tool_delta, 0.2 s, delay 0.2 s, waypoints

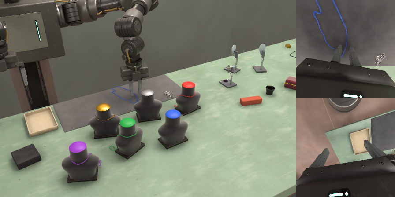R -537 531 974, 0 100 0, 92 0 40, 110. L -76 658 1115, 0 100 0, 97 0 25, 23. Camera 684, -2 53 85, 100 3 0

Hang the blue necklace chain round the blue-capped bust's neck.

R500500500 L502499514500499500500
